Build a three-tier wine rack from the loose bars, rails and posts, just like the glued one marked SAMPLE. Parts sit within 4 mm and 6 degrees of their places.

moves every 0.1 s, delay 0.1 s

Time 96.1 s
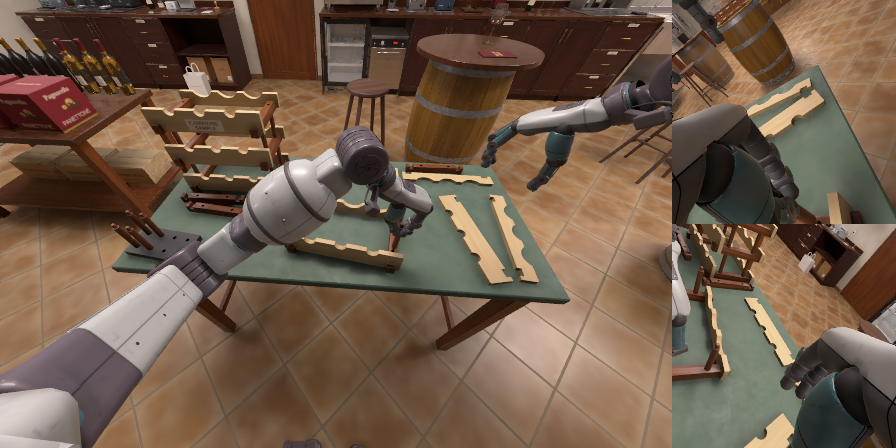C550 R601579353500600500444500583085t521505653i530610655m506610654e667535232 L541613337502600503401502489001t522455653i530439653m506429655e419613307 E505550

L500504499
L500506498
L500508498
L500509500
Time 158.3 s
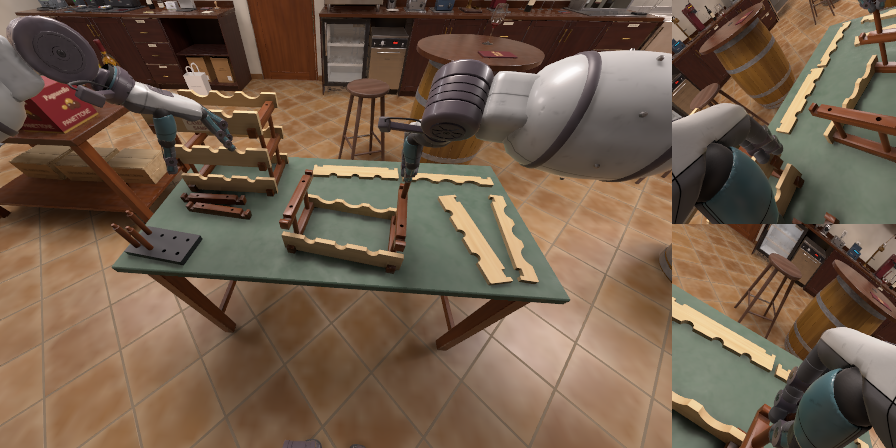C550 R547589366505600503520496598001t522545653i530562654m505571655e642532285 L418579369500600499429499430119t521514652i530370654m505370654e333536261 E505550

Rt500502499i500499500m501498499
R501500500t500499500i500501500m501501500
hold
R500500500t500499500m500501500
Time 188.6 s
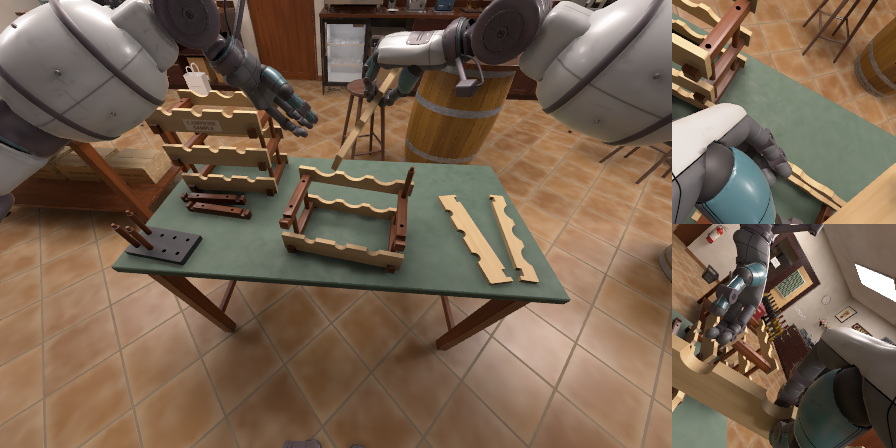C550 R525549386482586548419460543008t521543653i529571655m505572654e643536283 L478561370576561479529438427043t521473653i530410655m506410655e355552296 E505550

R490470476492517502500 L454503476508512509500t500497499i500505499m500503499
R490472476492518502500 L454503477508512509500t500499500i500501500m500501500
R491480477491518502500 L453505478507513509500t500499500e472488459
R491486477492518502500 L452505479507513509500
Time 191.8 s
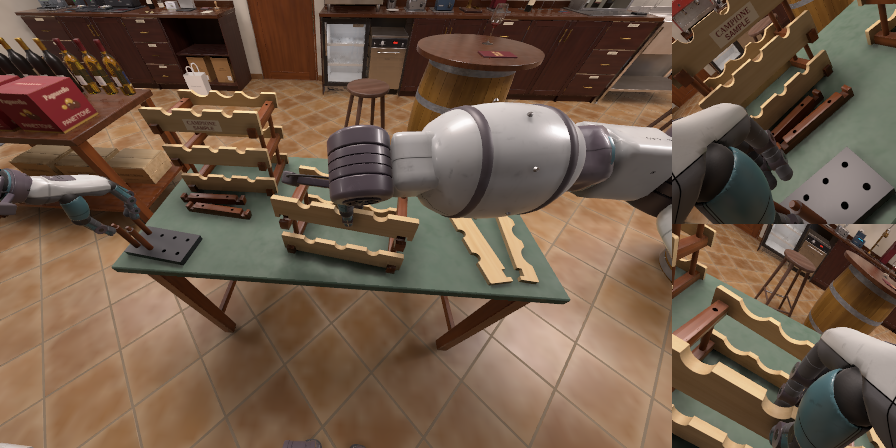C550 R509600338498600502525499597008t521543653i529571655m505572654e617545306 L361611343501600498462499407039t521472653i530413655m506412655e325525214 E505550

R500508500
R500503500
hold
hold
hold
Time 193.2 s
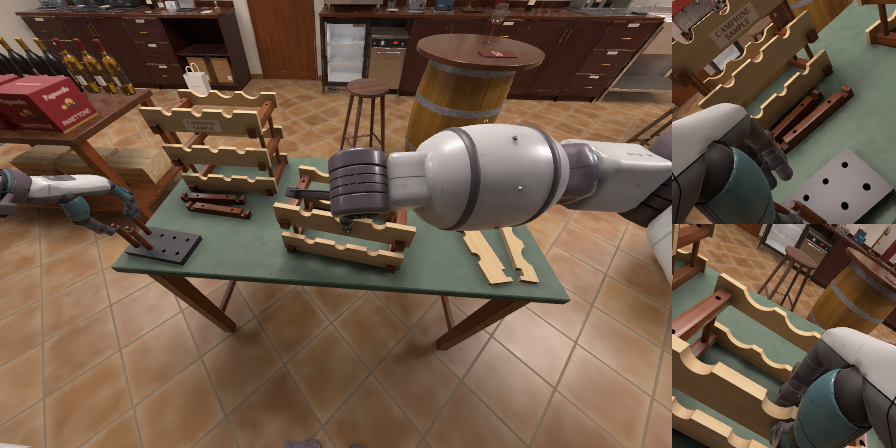C550 R509605338498600502525499597008t521543653i529571655m505572654e617549306 L361610343501600498462499407039t521472653i530413655m506412655e325525214 E505550

Rt501507498i500495498m500498499 L501514499t500495500i500507499m500506499
Rt500499500i500501500m500501500 L501517499i500506500
R500499500 L500517500t500496500m500504500
Rm500501500 L500516500t500496500i500504500m500504500
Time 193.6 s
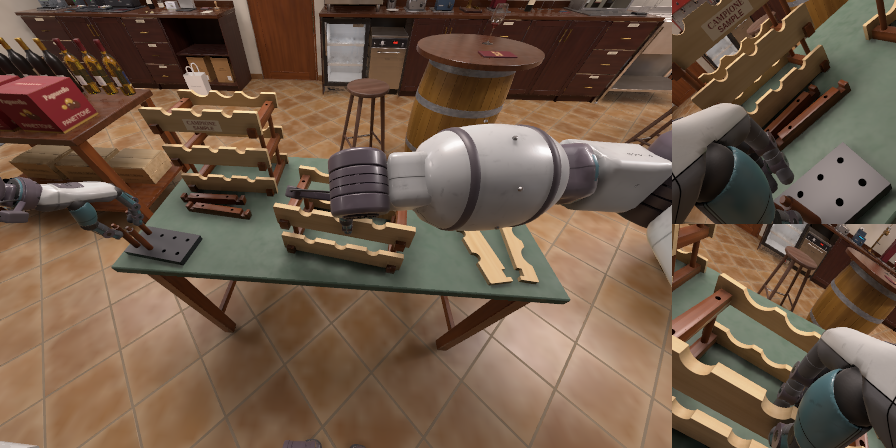C550 R509605338498600502525499597012t521541654i529573655m505574655e617549306 L361618343501600498462499407028t522467653i530419655m506419654e325526216 E505550

R500498500t500500499i500501500 L499515500t500496500i500505500m500504500
R500491499t500498500i500503500m500503500e500491501 L499509500t500496500i500505500m500504500
R501482500500499500500t500494499i500508499m500506499 L500503499t500496500i500505500m500504500
R507470501500498500500t501491500i500510499m500509500 Lt500496500i500505500m500504500
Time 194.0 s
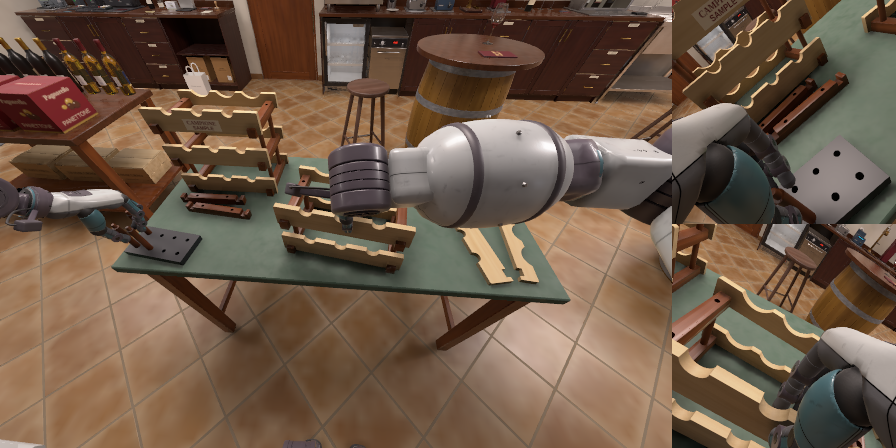C550 R509601338498600502525499597017t521539653i529577655m505577654e618546306 L361621343501600498463499407019t522463653i530425655m506423654e325526217 E505550

R515464502500496499500 Lt500496500i500505500m500504500
R527463504500493499500i500503500e530476478 Lt499496500i500505500m500504500
R537466506499490500500t500499500e543478465 Lt499496500i500506500m500504500
R545471508499488500500e550485455 Lt500495500i500506500m500504500
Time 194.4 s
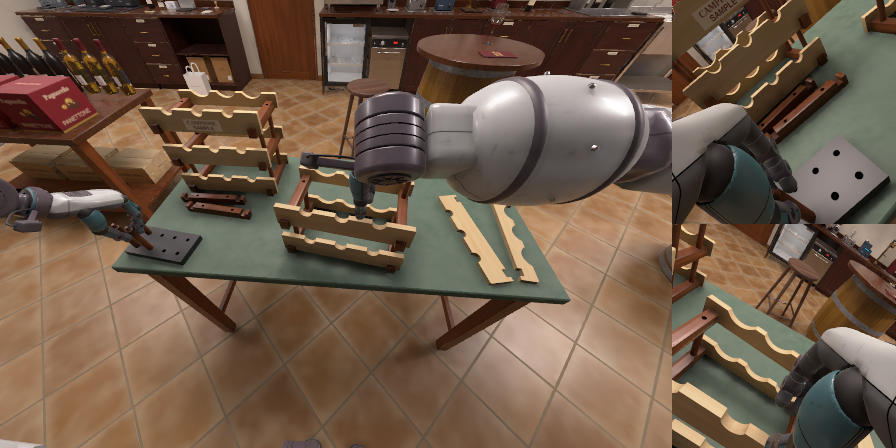C550 R519586339499600502515499599031t521532653i529584654m505584655e630537297 L361621343501600499462499407009t521458653i530431655m506428654e325526217 E505550

R549477508500487500500e551491448 Lt500499500i500502500m500499500
R551481509500487500500e547494445 Lt501494498i499503498m500501499
R551483509500487500500e542496444 Lt501489496i499505497m500503498
R551485509500487500500e536498445 Lt501486496i499507497m500505498
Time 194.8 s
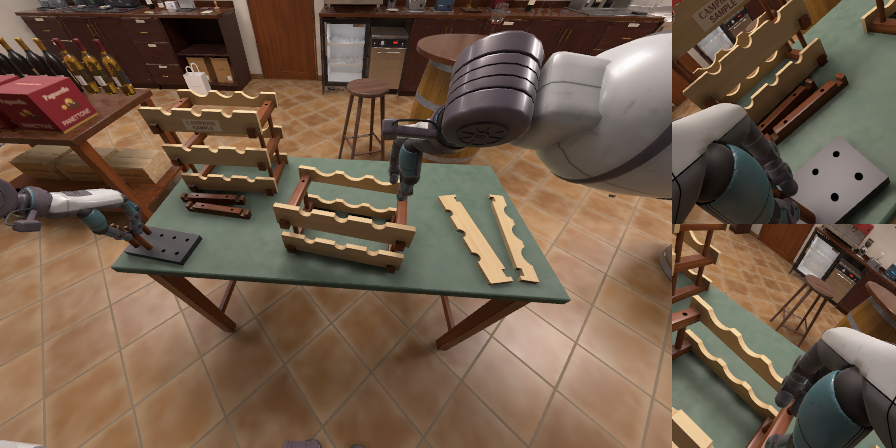C550 R540577343500600501496499600031t521532653i529583654m505584655e649533274 L361621343501600499462499407004t522455653i530434654m506428654e325526217 E505550

R551486510500487501500e531499446 Lt501491497i500505498
R552487510499486501500e526500449 Lt500491497i500505498m501506498
R552489510500486500500e522502453 Lt500491497
R552490509500487500500e517501458
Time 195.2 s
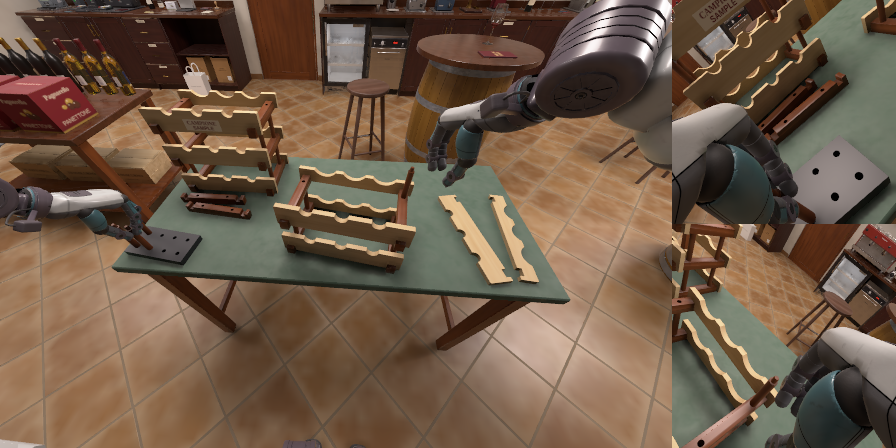C550 R563571346500600501475499597031t521532653i529583654m505584655e661533253 L361621343501600499463499407003t522454652i530436653m506428654e325526217 E505550

R552489510500487500500e513502464 Lt500490497
R552488510500486500500e510500469
R552491509500486500500e507501475 L500502500500500500500m500507497
R548490509500488499500e505498481 Lt500489497
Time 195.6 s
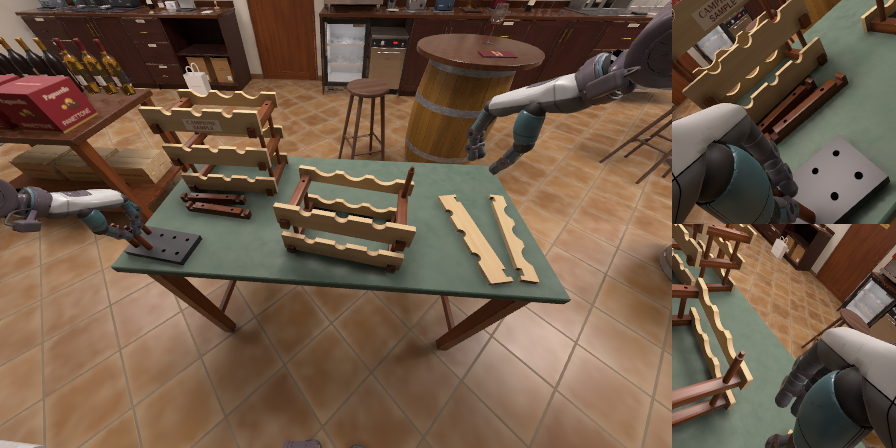C550 R585566350500600501456499590031t521532653i529583654m505584655e666533238 L361621343501600499463499407003t522454652i530436653m506428654e325526217 E505550

R542492508500489499500e503499488 Li500505499
R532493507500491500500 Lm501507497
R522496505499494500500
R512497503 Lt499488496m501508497
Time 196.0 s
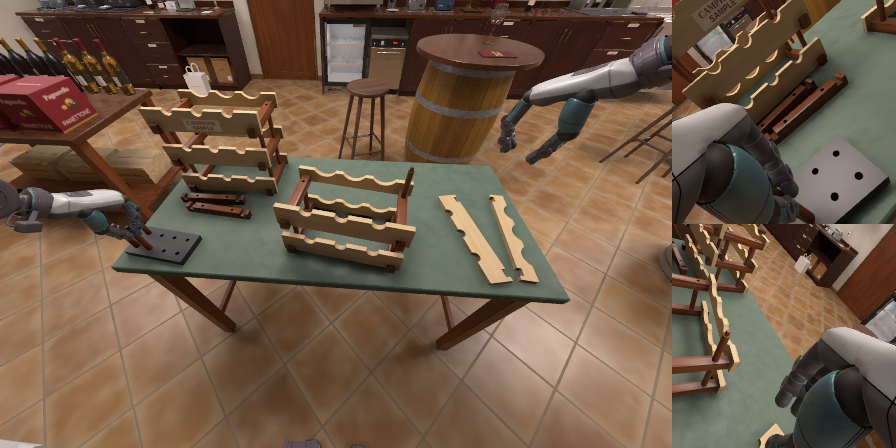C550 R599564352499600500444500583031t521532653i529583654m505584655e666534235 L361621343501600499463499407002t522454653i530437654m506428654e325526217 E505550

R504499501500499499500
hold
R499500499
L500499500
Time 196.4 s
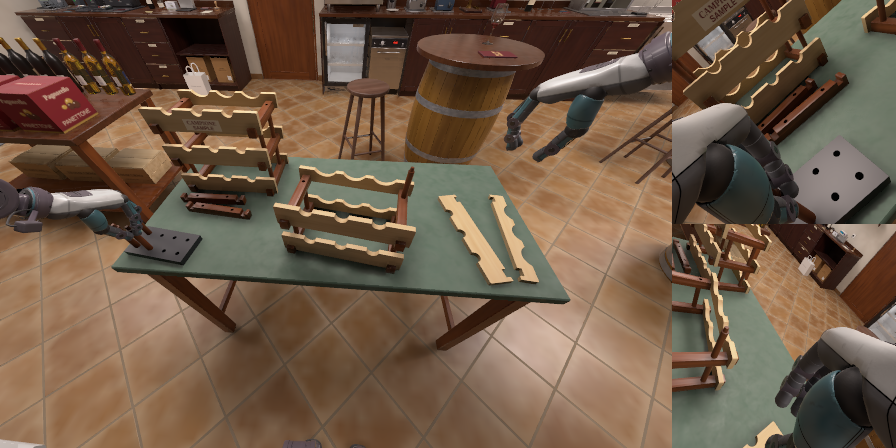C550 R600563352500600500443500582031t521532653i529583654m505584655e666534235 L361621343501600499463499407002t522454653i530437654m506428655e325526217 E505550

L500494500
L500488500
L501484500
L504481501500501500500m501509496
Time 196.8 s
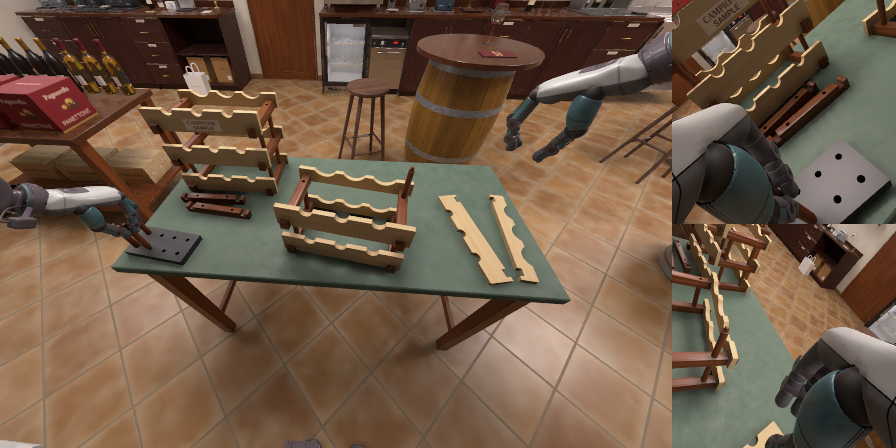C550 R600563352500600500443500582031t521532653i529583654m505584655e666534235 L361616343501600499462499407002t522454653i530437654m506428655e325525216 E505550

L514476505500504500500
L526473509500507500500
L539476514500510500500
L547482517500513500500
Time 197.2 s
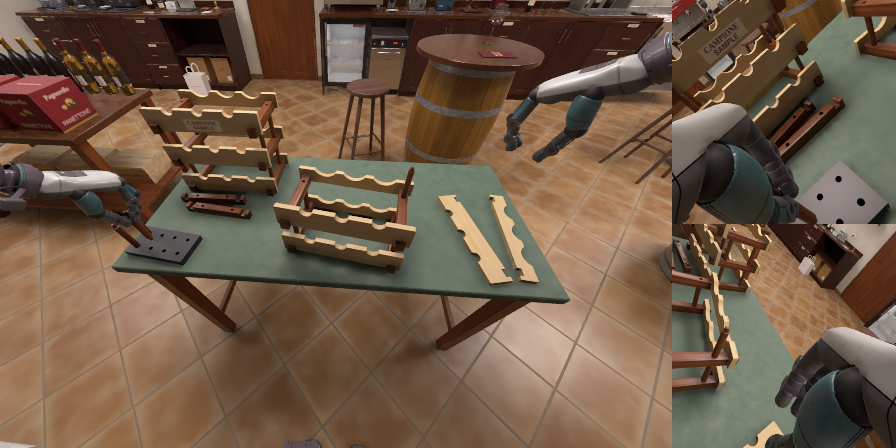C550 R600563352500600500443500582031t521532653i529583654m505584655e666534235 L374606347500600499452500412002t522454653i530437654m506428655e325527219 E505550

L552488518500514500500
L553491518501514500500
L553493518501514499500
L552493518500514499500
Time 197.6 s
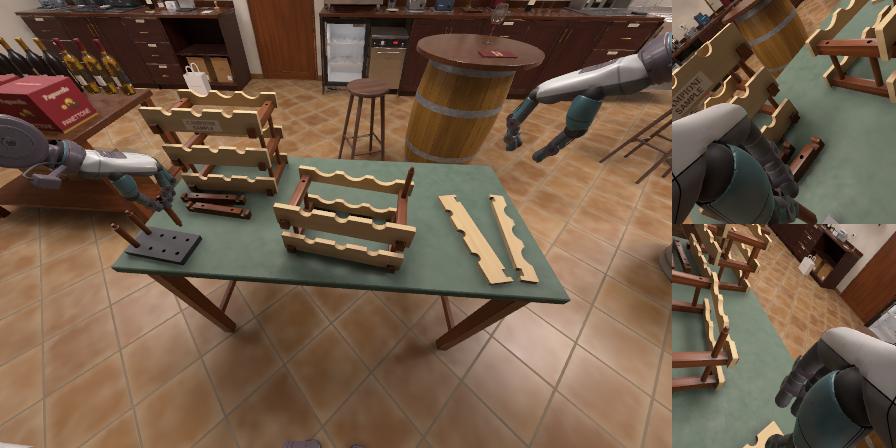C550 R600563352500600500443500582031t521532653i529583654m505584655e666534235 L394602354500600500436501423002t522454653i530437654m506428655e325536234 E505550

L552491519500514499500
L552489519501514500500e511520546
L552487518501514500500e514517547
L552485517501514499500e517516548
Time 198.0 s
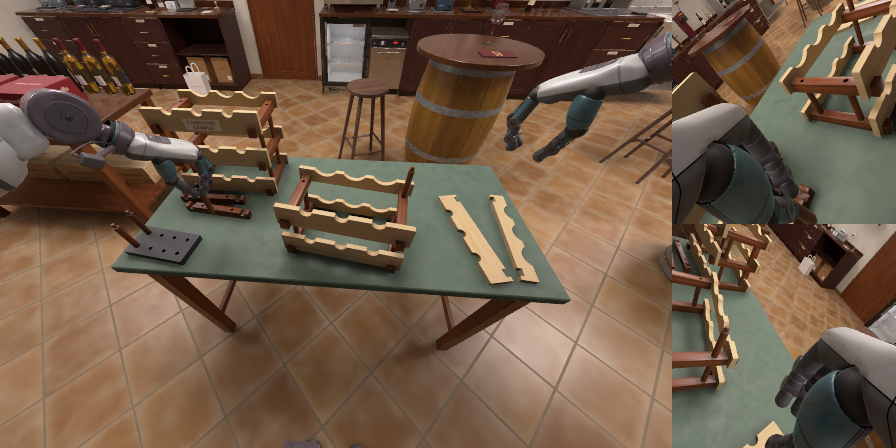C550 R600563352500600500443500582031t521532653i529583654m505584655e666534235 L419596362501600501420501440002t522454653i530437654m506428655e330545254 E505550

L551485517500514499500i499503499m500510495e519515548
L550483517500514500500e522513549
L550480518501513500500e525510549
L550479517501513500500e527507548
